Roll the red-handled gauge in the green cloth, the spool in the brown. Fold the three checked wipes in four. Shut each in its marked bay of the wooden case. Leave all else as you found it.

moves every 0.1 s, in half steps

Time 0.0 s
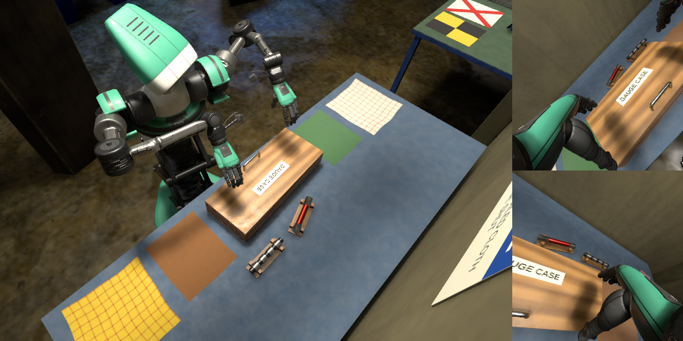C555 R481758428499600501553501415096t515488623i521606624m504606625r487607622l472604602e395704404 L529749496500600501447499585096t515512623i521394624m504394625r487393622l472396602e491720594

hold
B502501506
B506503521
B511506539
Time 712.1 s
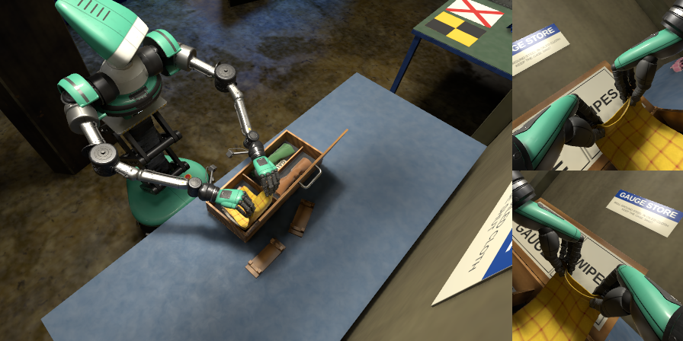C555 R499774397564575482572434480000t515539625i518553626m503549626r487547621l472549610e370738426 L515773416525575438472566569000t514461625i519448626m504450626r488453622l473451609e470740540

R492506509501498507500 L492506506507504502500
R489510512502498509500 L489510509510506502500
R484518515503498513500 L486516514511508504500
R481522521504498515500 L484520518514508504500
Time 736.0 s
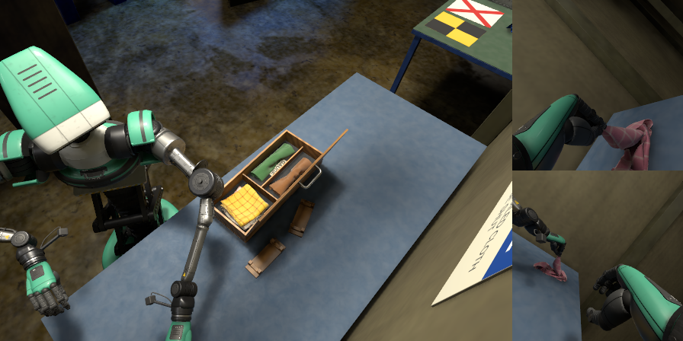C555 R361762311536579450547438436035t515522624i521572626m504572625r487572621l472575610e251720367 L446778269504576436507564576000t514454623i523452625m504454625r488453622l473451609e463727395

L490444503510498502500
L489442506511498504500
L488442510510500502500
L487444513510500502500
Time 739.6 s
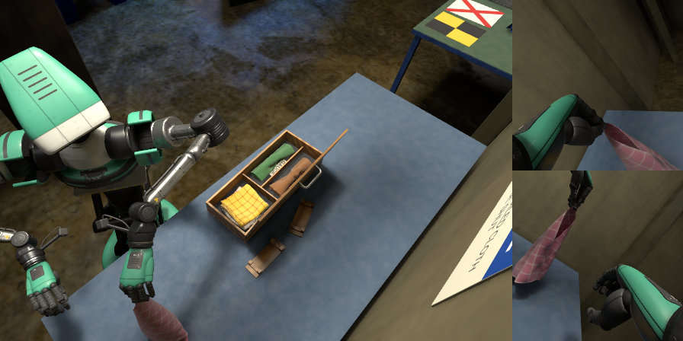C555 R361762311536579450547438436035t515522624i521572626m504572625r487572621l472575610e251720367 L427724307499593463503537593000t514454623i523452625m504454625r488453622l473451609e468690423

hold
hold
hold
hold
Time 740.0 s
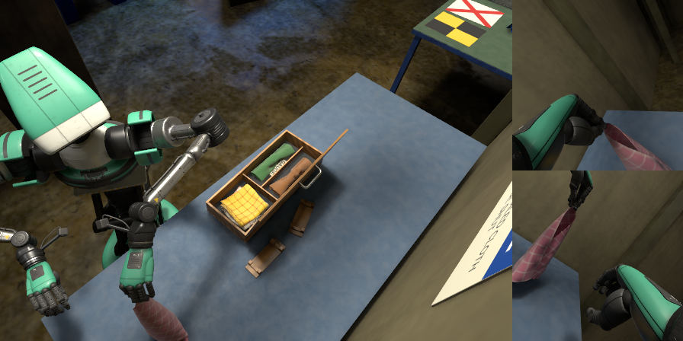C555 R361762311536579450547438436035t515522624i521572626m504572625r487572621l472575610e251720367 L427724307499593463503537593000t514454623i523452625m504454625r488453622l473451609e468690423

hold
hold
hold
hold
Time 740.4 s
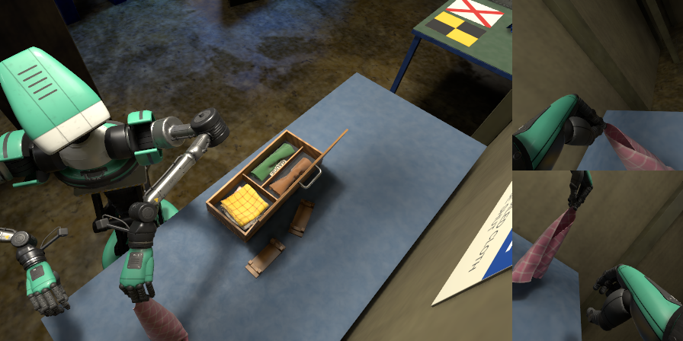C555 R361762311536579450547438436035t515522624i521572626m504572625r487572621l472575610e251720367 L427724307499593463503537593000t514454623i523452625m504454625r488453622l473451609e468690423

hold
hold
hold
hold
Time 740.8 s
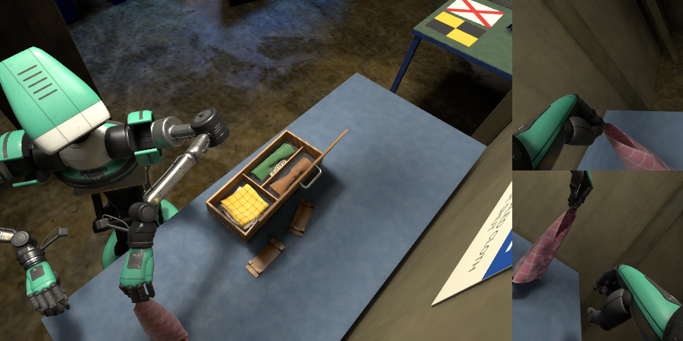C555 R361762311536579450547438436035t515522624i521572626m504572625r487572621l472575610e251720367 L427724307499593463503537593000t514454623i523452625m504454625r488453622l473451609e468690423

hold
hold
hold
hold
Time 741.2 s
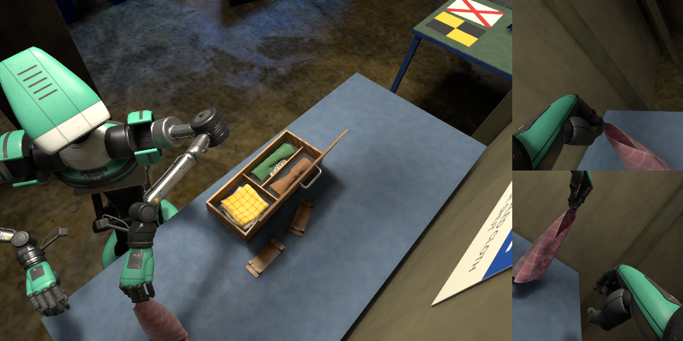C555 R361762311536579450547438436035t515522624i521572626m504572625r487572621l472575610e251720367 L427724307499593463503537593000t514454623i523452625m504454625r488453622l473451609e468690423

hold
hold
hold
hold
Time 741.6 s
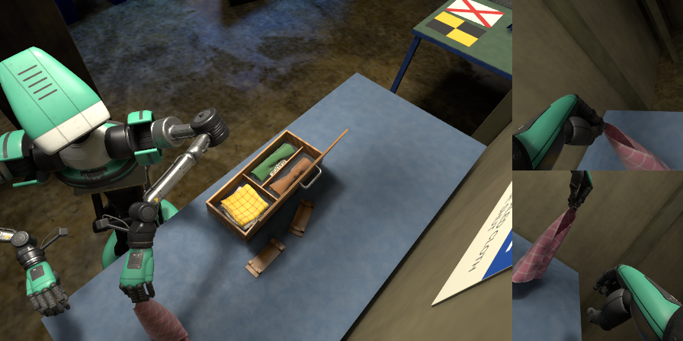C555 R361762311536579450547438436035t515522624i521572626m504572625r487572621l472575610e251720367 L427724307499593463503537593000t514454623i523452625m504454625r488453622l473451609e468690423

hold
hold
hold
hold
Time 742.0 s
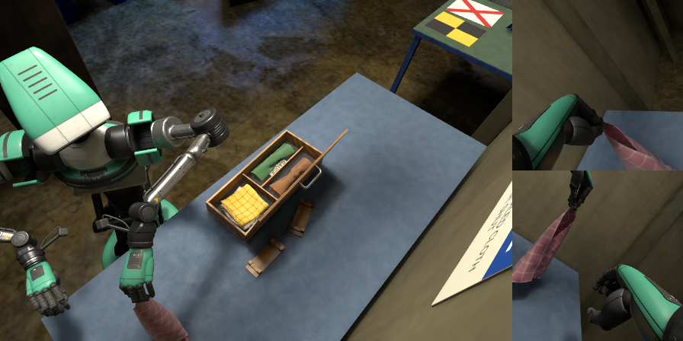C555 R361762311536579450547438436035t515522624i521572626m504572625r487572621l472575610e251720367 L427724307499593463503537593000t514454623i523452625m504454625r488453622l473451609e468690423

hold
R498500501502500499500t500504500i500496500m500496500r500496500l500497500 L498496501500502500500
R498500501503500495500t500503500i500497500m500499500l500496500 L496492501500506500500e507512497
R498502501507500489500t501509499i500494499m500498500 L494486499501510502500e509516495
R497504503511500486500t500502500i500499500m500498500 L493482501501514502500e508516494
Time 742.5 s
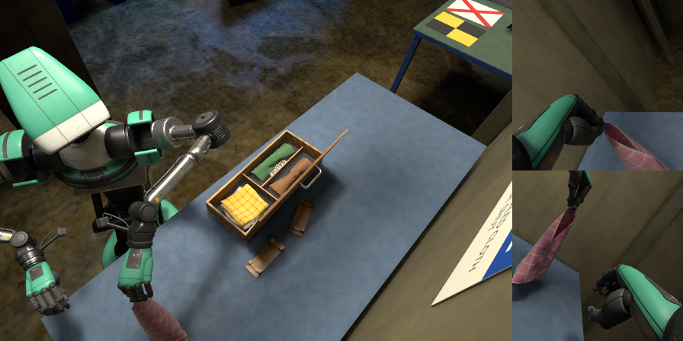C555 R361762311539579452544438435028t515525624i521568625m504570625r487569621l472571610e250721367 L426723307498593463506537593000t514454623i523452625m504454625r488453622l473451609e469691422

R494508502516500482500t500505499i500496499 L490476500500520500500
R494506502518498478500t500498501i500501500 L487472500502522499500
R495508504518498478500t500498501i500501500 L484470500502524499500
R495508504518498478500 L484472500503524500500
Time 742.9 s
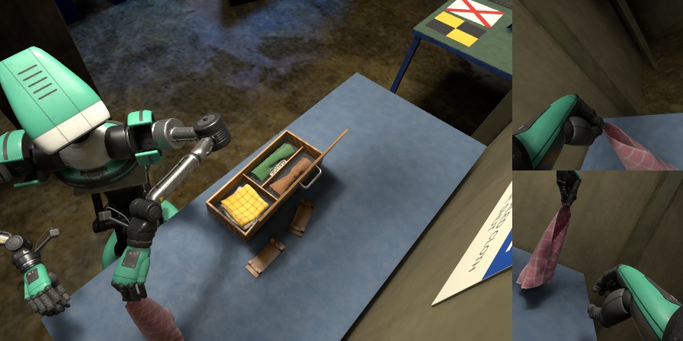C555 R361763312551577462536441428025t515527624i521567625m504568625r487568621l472571610e247724370 L423718307493593465520536591000t514454623i523452625m504454625r488453622l473451609e469693421

R495508504518500478500 L486472499501524502500
R494508502518500478500 L487474500501524502500
R494508502518500478500 L486476501500524500500
R494508502518498478500 L486478501502522499500
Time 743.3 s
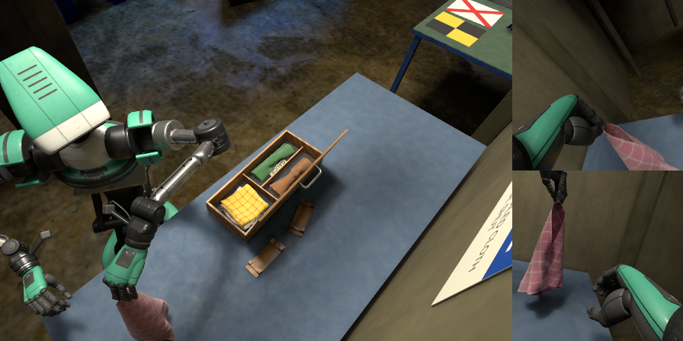C555 R360765313562573472527446420027t515526625i521568625m504568625r487568621l472571610e245727373 L420712307487593467535536586000t513453623i523453625m504454625r488453622l473451609e469695418

R494508505518498478500 L484480500503522500500
R494508505518500478500 L484482500503524500500
R495508504518500478500 L487486500500524500500
R497508503518498478500 L490490500500524500500
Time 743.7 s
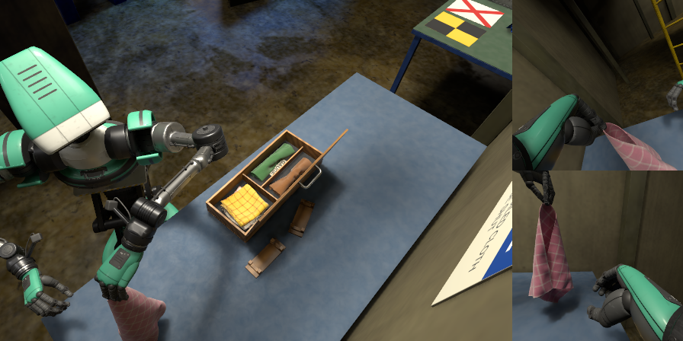C555 R360766314574565481520453414027t515526625i521568625m504568625r487568621l472571610e243730375 L417709307482594471549534580000t513453623i523453625m504454625r488453622l473451609e468697413

R495510504518498478500 L490492500500524500500e491504479
R495510504518500478500 L490492500500524500500
R495508504518500478500 L490494500500522500500
R495508504518500478500 L490496500501522502500
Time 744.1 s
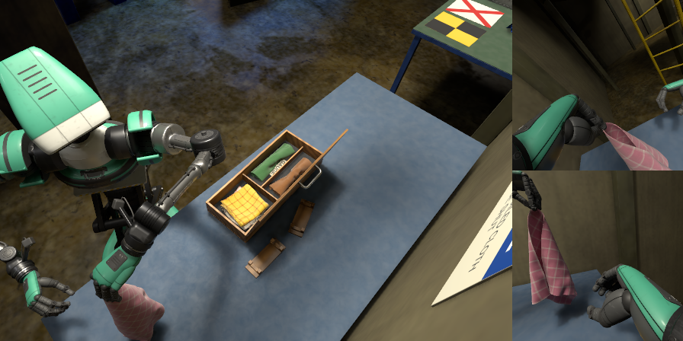C555 R359768315583555489513462409027t515526625i521568625m504568625r487568621l472571610e242734377 L415707307478594474562534571000t513453623i523453625m504454625r488453622l473451609e466699409

R495510504518500478500 L490496500501524502500
R495510504518498478500 L490496500500524500500
R497508503515498480500 L490498500500520500500
R498506504513500482500 L490500500500518500500
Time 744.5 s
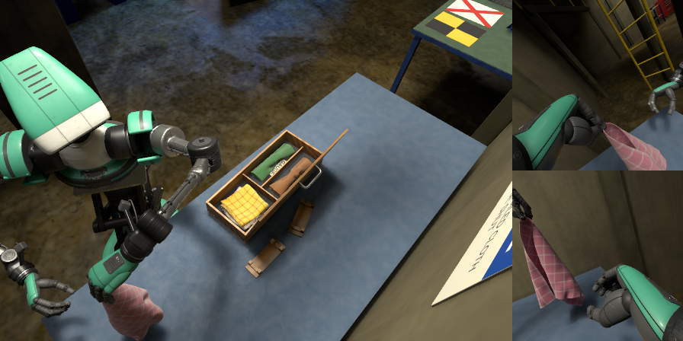C555 R358770316590543496509472405027t515526625i521568625m504568625r487568621l472571610e241738379 L413707307474594478572534560000t513453623i523453625m504454625r488453622l473451609e464701404

R498506504512500483500 L491500502500516500500
R498508504513500484500 L493500501500516500500
R495508504515500483500 L493498501500518500500
R497506503515500480500 L490498500500520500500
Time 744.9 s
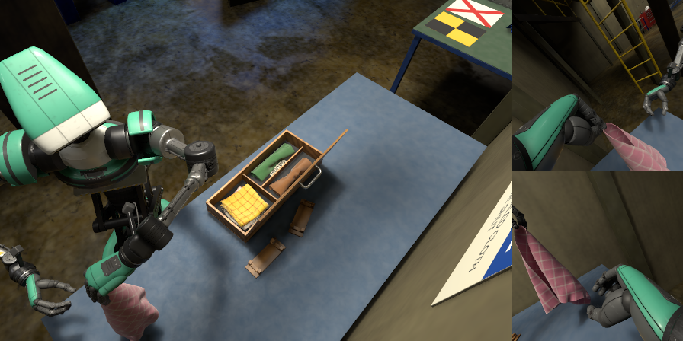C555 R358771317595532500507480402027t515526625i521568625m504568625r487568621l472571610e241747383 L411706307471594481579534550000t513453623i523453625m504454625r488453622l473451609e461702400

R494510502516500479500 L488500502500522500500
R494510502518500478500 L488500502500524500500
R495512504518500478500 L488500502500524500500
R495512504516500479500 L490500500500522500500
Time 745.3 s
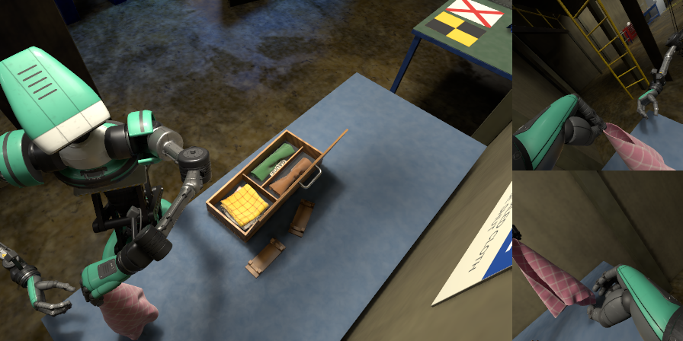C555 R358772317598517503505491401027t515526625i521568625m504568625r487568621l472571610e242759389 L409707307468594486586534537000t513453623i523453625m504454625r488453622l473451609e457703395

R495510504515500480500 L490500500500520500500e472508471
R498506504513500484500 L493500501502514499500e477512478
R500504503508500491500 L496500501502510499500
R500502503503500495500
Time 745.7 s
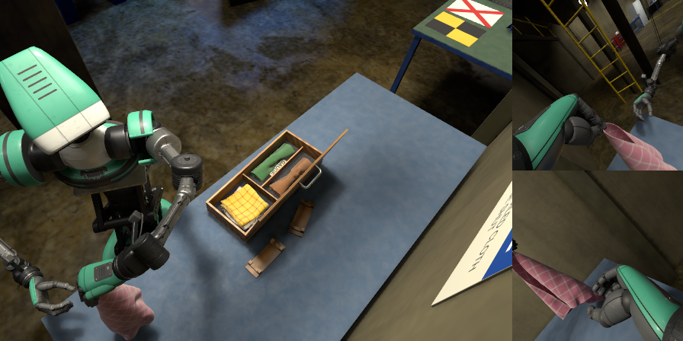C555 R357773318600506504504500400027t515526625i521568625m504568625r487568621l472571610e244766394 L407707308468594490590534527000t513453623i523453625m504454625r488453622l473451609e452704390

hold
L498500501
hold
hold
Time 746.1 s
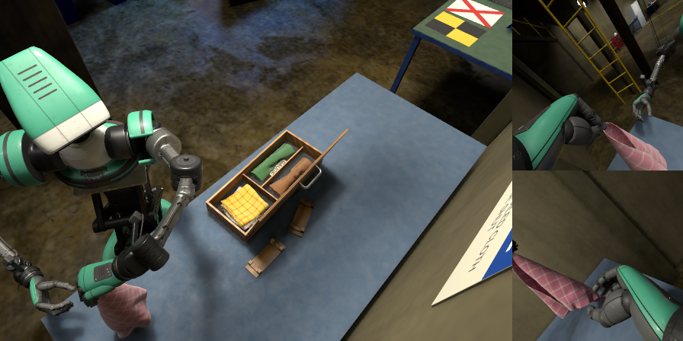C555 R357773318600505504504500400027t515526625i521568625m504568625r487568621l472571610e245767395 L407707308467594490590534527000t513453623i523453625m504454625r488453622l473451609e452704390

L500498500
hold
R500498500
hold
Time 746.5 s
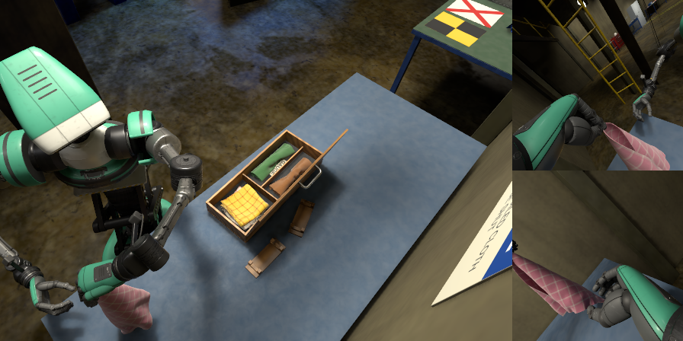C555 R357773318600505504504500400027t515526625i521568625m504568625r487568621l472571610e245767395 L407707308467594490590534527000t513453623i523453625m504454625r488453622l473451609e452704390

hold
hold
hold
hold
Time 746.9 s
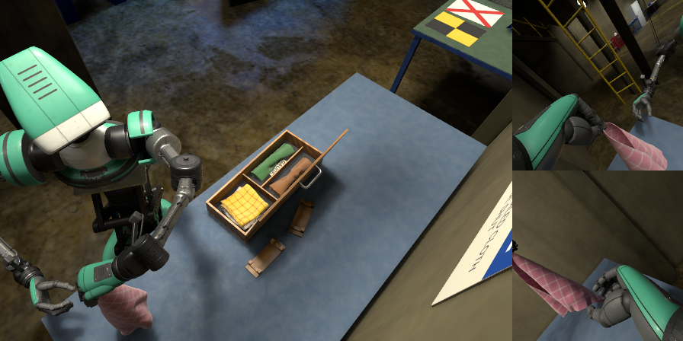C555 R357773318600505504504500400027t515526625i521568625m504568625r487568621l472571610e245767395 L407707308467594490590534527000t513453623i523453625m504454625r488453622l473451609e452704390

hold
hold
hold
hold
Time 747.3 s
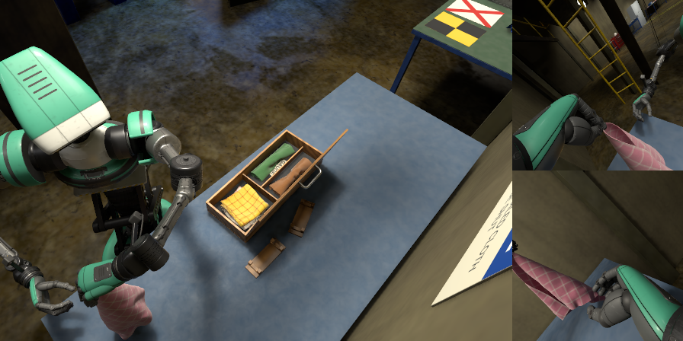C555 R357773318600505504504500400027t515526625i521568625m504568625r487568621l472571610e245767395 L407707308467594490590534527000t513453623i523453625m504454625r488453622l473451609e452704390

hold
hold
hold
hold
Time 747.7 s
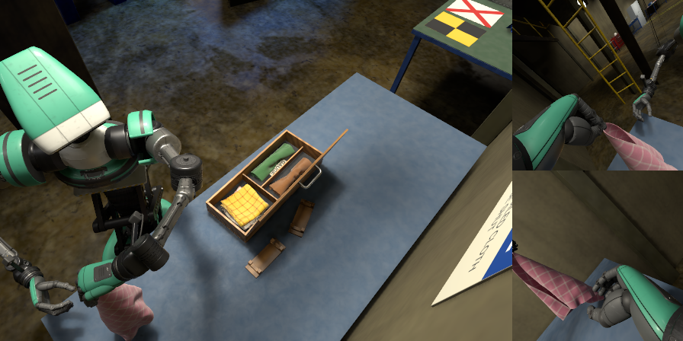C555 R357773318600505504504500400027t515526625i521568625m504568625r487568621l472571610e245767395 L407707308467594490590534527000t513453623i523453625m504454625r488453622l473451609e452704390

hold
hold
hold
hold
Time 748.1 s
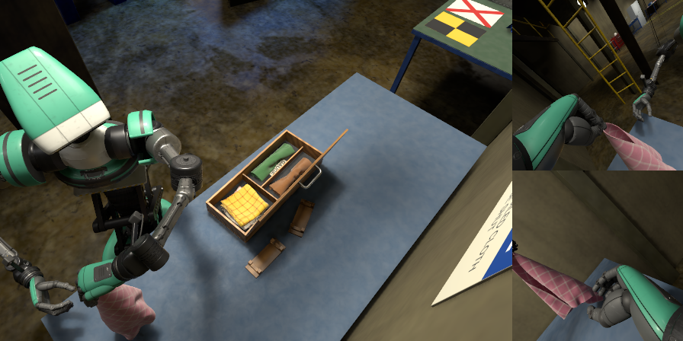C555 R357773318600505504504500400027t515526625i521568625m504568625r487568621l472571610e245767395 L407707308467594490590534527000t513453623i523453625m504454625r488453622l473451609e452704390

hold
hold
hold
hold
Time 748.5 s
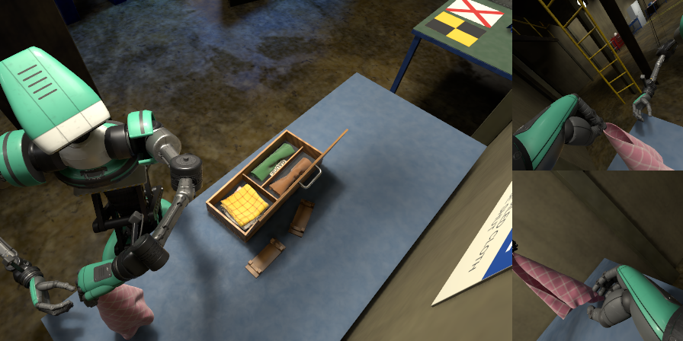C555 R357773318600505504504500400027t515526625i521568625m504568625r487568621l472571610e245767395 L407707308467594490590534527000t513453623i523453625m504454625r488453622l473451609e452704390

hold
hold
hold
hold
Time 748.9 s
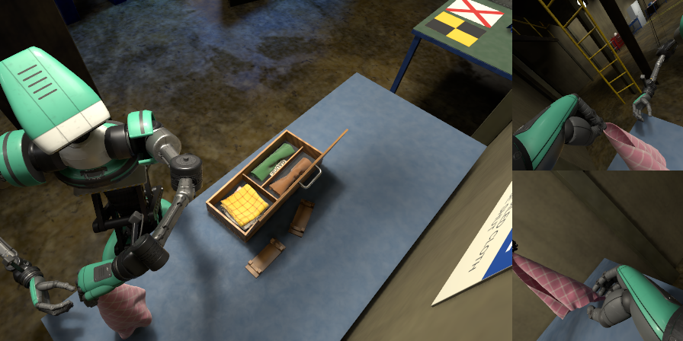C555 R357773318600505504504500400027t515526625i521568625m504568625r487568621l472571610e245767395 L407707308467594490590534527000t513453623i523453625m504454625r488453622l473451609e452704390

hold
hold
hold
hold
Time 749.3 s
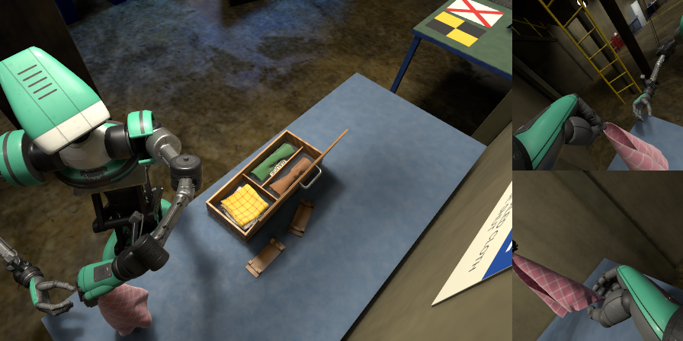C555 R357773318600505504504500400027t515526625i521568625m504568625r487568621l472571610e245767395 L407707308467594490590534527000t513453623i523453625m504454625r488453622l473451609e452704390

hold
hold
hold
hold
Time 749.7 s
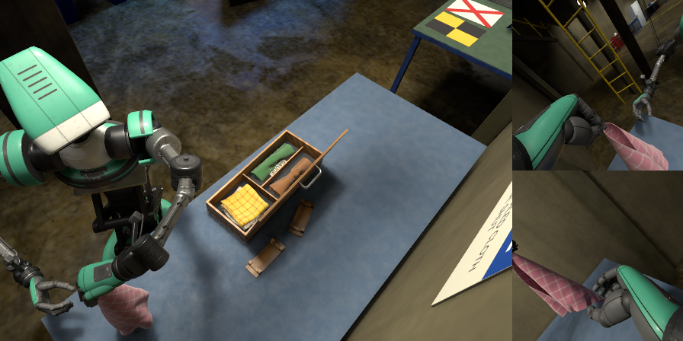C555 R357773318600505504504500400027t515526625i521568625m504568625r487568621l472571610e245767395 L407707308467594490590534527000t513453623i523453625m504454625r488453622l473451609e452704390

hold
hold
hold
hold
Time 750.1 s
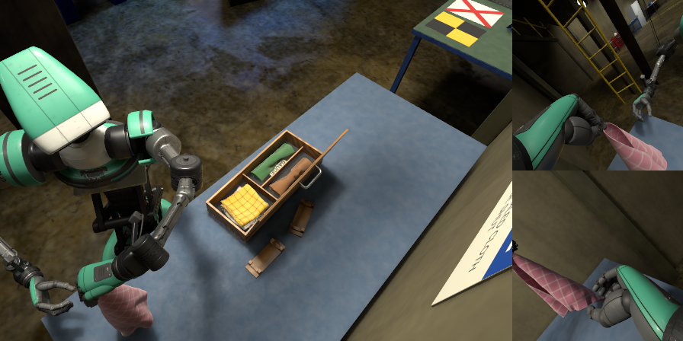C555 R357773318600505504504500400027t515526625i521568625m504568625r487568621l472571610e245767395 L407707308467594490590534527000t513453623i523453625m504454625r488453622l473451609e452704390

hold
hold
hold
hold
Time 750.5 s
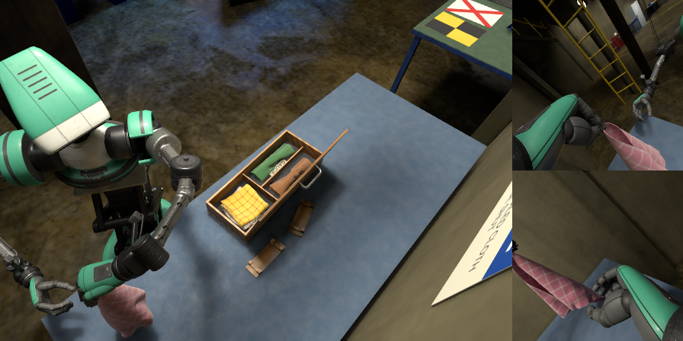C555 R357773318600505504504500400027t515526625i521568625m504568625r487568621l472571610e245767395 L407707308467594490590534527000t513453623i523453625m504454625r488453622l473451609e452704390

hold
hold
hold
hold
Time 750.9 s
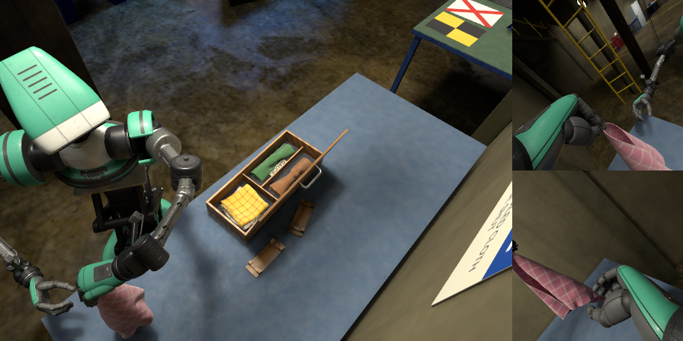C555 R357773318600505504504500400027t515526625i521568625m504568625r487568621l472571610e245767395 L407707308467594490590534527000t513453623i523453625m504454625r488453622l473451609e452704390

hold
hold
hold
hold
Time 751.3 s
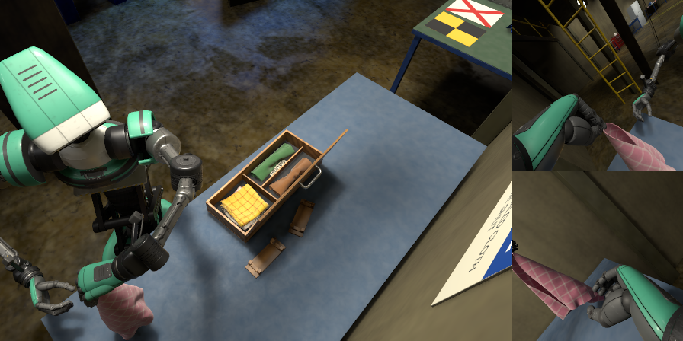C555 R357773318600505504504500400027t515526625i521568625m504568625r487568621l472571610e245767395 L407707308467594490590534527000t513453623i523453625m504454625r488453622l473451609e452704390

hold
hold
hold
hold
